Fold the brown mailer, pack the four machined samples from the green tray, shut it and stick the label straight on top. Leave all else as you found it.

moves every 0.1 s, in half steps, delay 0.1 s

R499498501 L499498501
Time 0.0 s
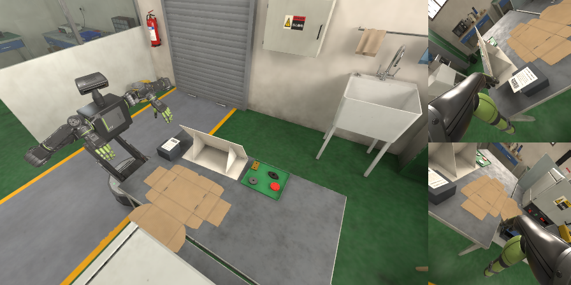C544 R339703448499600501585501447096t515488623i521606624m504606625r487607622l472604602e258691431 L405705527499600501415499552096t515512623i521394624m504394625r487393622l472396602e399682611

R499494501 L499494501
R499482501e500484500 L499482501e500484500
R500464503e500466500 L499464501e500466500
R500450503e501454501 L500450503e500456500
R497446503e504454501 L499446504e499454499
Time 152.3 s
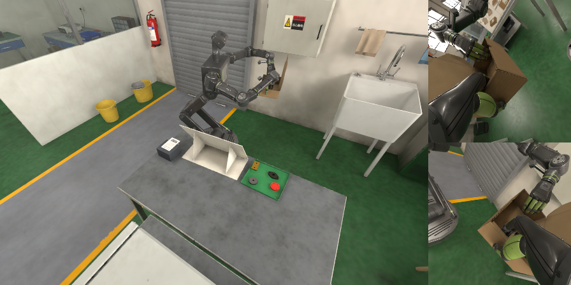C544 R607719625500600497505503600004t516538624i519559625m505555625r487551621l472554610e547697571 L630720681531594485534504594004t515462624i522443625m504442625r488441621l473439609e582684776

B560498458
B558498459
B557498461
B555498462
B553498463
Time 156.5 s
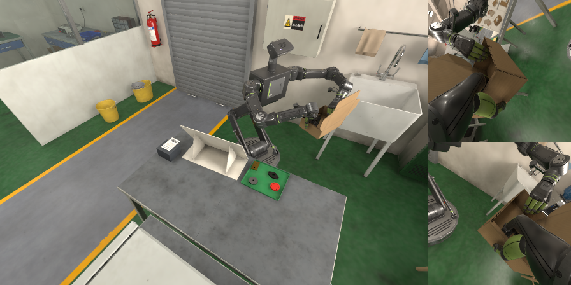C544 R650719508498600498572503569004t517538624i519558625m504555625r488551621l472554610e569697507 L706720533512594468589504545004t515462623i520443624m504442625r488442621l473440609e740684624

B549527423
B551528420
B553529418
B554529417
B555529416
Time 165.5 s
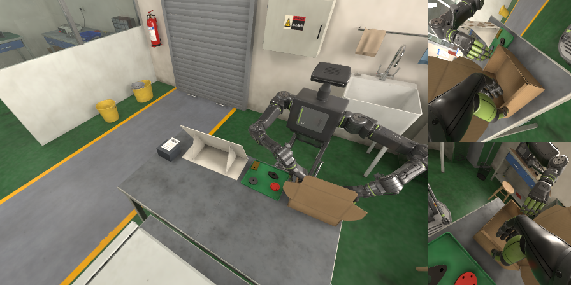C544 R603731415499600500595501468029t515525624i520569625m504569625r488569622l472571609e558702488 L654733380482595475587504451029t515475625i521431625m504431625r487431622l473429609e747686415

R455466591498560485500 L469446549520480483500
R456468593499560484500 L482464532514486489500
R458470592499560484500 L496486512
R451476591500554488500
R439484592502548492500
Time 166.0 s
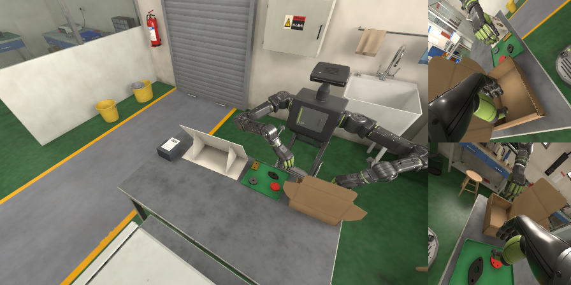C544 R591722441511599494559488420029t515525624i520569625m504569625r488569622l472571609e536705526 L649723389495599487593500463029t515475625i521431625m504431625r487431622l473429609e742685411

R425496593502538496500
R415508594506528501500
R409514593508522505500
R408516591506520506500
R408516591506522506500
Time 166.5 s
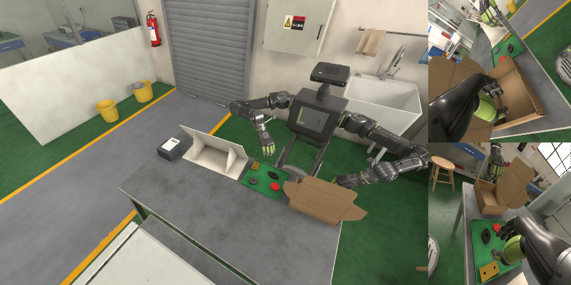C544 R569722465510599493532491406029t515525624i520569625m504569625r488569622l472571609e535699563 L649723389495599487593500463029t515475625i521431625m504431625r487431622l473429609e741685411

R408516591506522506500
R407516590506522506500
R407516590505522504500
R407516590505522504500
R409516589508522505500e550432563
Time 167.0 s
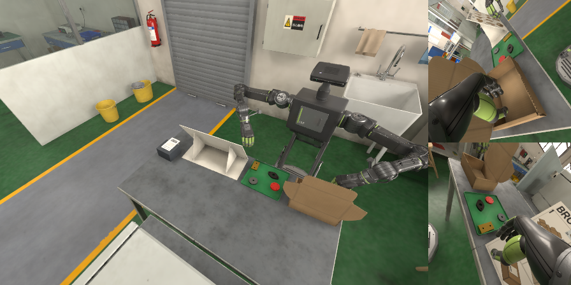C544 R547727488505600496514495401029t515525624i520569625m504569625r488569622l472571609e544685588 L649723389495599487593500463029t515475625i521431625m504431625r487431622l473429609e741685411

R409518589508524505500e546450549
R411516585506522506500
R441508557502514503500
R479504523
hold
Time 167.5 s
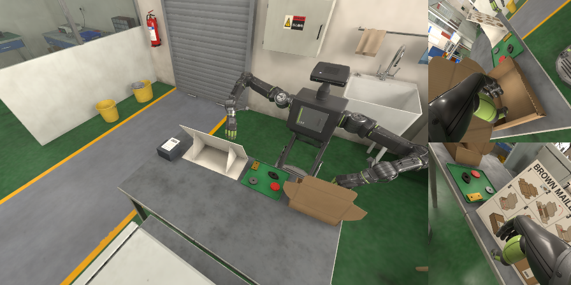C544 R524731511501600499495499400029t515525624i520569625m504569625r488569622l472571609e556671600 L649723389495599487593500463029t515475625i521431625m504431625r487431622l473429609e741685411

hold
hold
R502498499
R503498498
R504498495 L503500501
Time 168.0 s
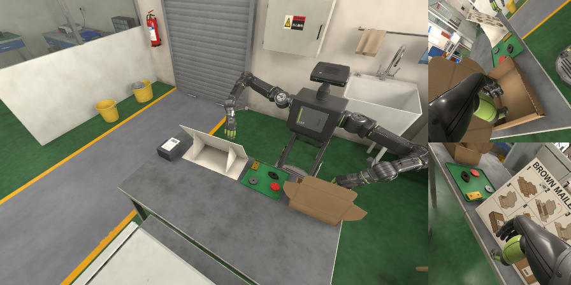C544 R524731510500600500495500400029t515525624i520569625m504569625r488569622l472571609e556671600 L649723389495599487593500463029t515475625i521431625m504431625r487431622l473429609e741685411

hold
L502500499
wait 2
Li500499500
Lt500505501i501493502m500497501r500502499
Lt500517502i502480503m500486502r501516490l501509498
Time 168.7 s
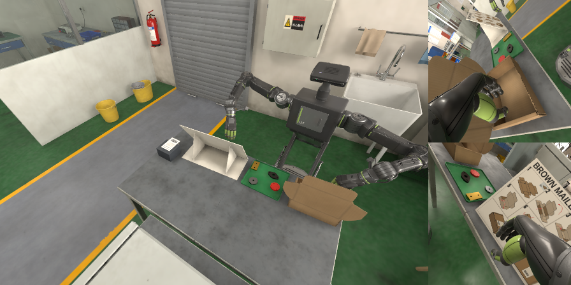C544 R525731510500600500495500400029t515525624i520569625m504569625r488569622l472571609e556672600 L649723389495599487593500463030t515475625i521431625m504431625r487431622l473429609e742685411

Lt500529500i502473500m501473501r502528470l505527485
Lt501530498i502475498m502471500r503526457l506532466
Lt501521497i501483497m502477498r501511461l505521458
Li501491497r500501475l501506470
Li500496499r500499492l500499484
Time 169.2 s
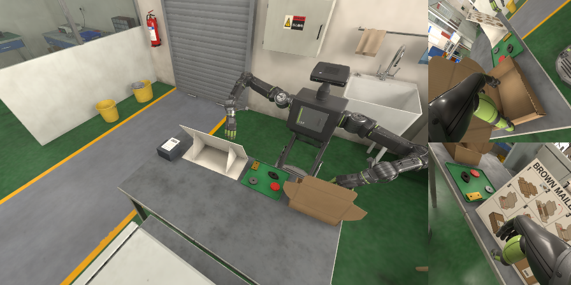C544 R525731510500600500495500400029t515525624i520569625m504569625r488569622l472571609e556672600 L649723389495599487593500463096t515510624i523397625m506397626r490461574l479462570e742685411

Lr500500498
Li500499500r501500498
Lr500499497l500500499
Lr500500498
L486500508t499490501i500508501m500508500r500500499
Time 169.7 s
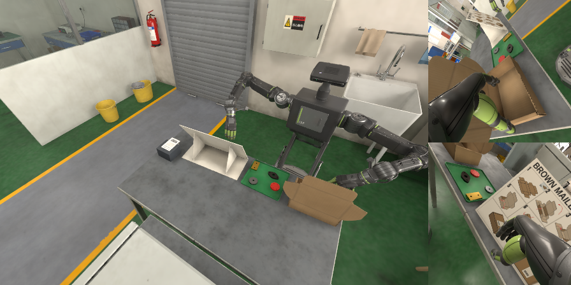C544 R525731510500600500495500400029t515525624i520569625m504569625r488569622l472571609e556672600 L649723389495599487593500463096t516512623i524394624m506394625r490460567l479461560e742685411

L443502530503498501500i500512501m500512500e466496476
L404506550504496500500i500512501m500512500e434496461
L386508558503494498500t500494500i500504500m500505500e412496456
L385508561503494498500t500496501m500501500
L388506562504496500500t501490501i500503500m500503500r500499498l500500498
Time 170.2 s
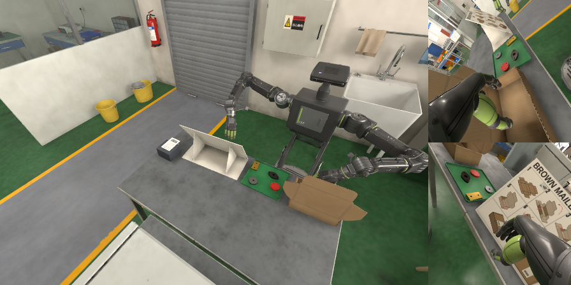C544 R524731510500600500495500400029t515525624i520569625m504569625r488569622l472571609e556672600 L626725401497599489594499466078t515499624i523407626m506406625r490460566l479461560e723684402

L388506562504496500500t500497500i500499500m500501500r500499500l501500500
L392508564504496500500t500494500i500502500m500503500r500500499l500500499e389496479
L402508565506488501500t500504500i501500500m501500500r500500501l500500501e399492489
L426510562504470502500t500504500i500501500
L452510560504452502500m500499500
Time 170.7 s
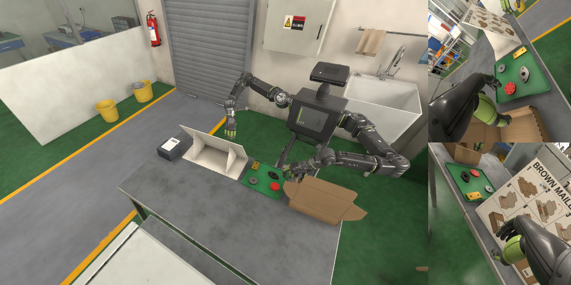C544 R524731510500600500495500400029t515525624i520569625m504569625r488569622l472571609e556671600 L600727417499600493597499474072t515496625i524408626m506409625r490460566l478461559e700683398

L471508560505440504500
L478508560505436504500
L480510559505434504500
L480512559504434502500
L479510562504434502500
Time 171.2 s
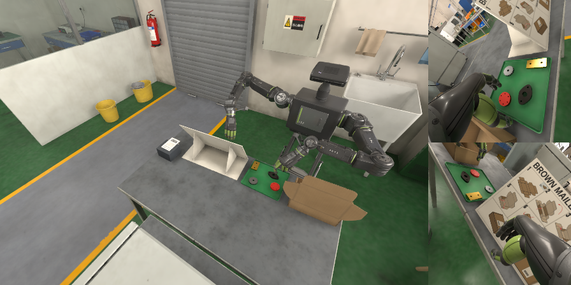C544 R524731510500600500495500400029t515525624i520569625m504569625r488569622l472571609e556671600 L592731435500600496594501535075t515498625i523408626m506408625r490460566l478461560e678683400

L482516558504438502500e399504534
L485532549504448502500
L490538534504462502500
L496524517503480501500
hold
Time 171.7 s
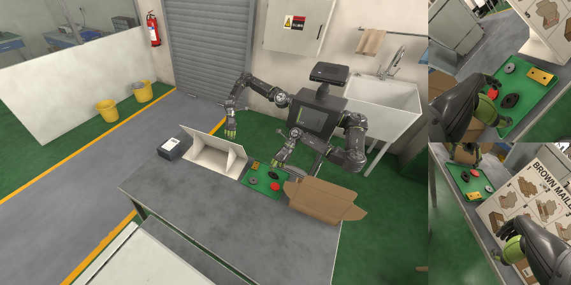C544 R524731510501600500495500400029t515525624i520569625m504569625r488569622l472571609e556671600 L587738446499600499573502569075t515498625i523408626m506408625r490460566l478461560e660686407

hold
L503498501
hold
Lt500499500i500501500m500502500
L494522487500496500500t500497500i500504500m500505500
L485552472500494500500
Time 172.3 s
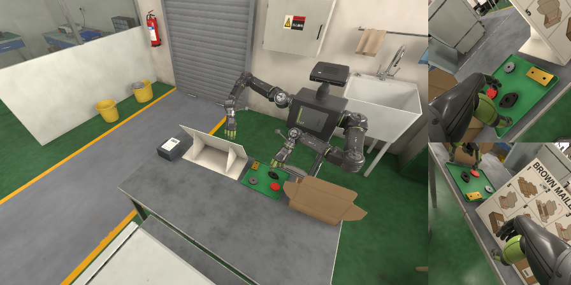C544 R524731510500600500495500400029t515525624i520569625m504569625r488569622l472571609e556671600 L587740445499600499571501570072t515497625i523410626m506410625r490460566l478461560e659688407

L485566472500494500500t500497500i500504500m500505500
L491562482t500497500i500504500e499528503
L499540494t500497500
L502516499t500497500
Lt500497500i500501500m500503500l501500499
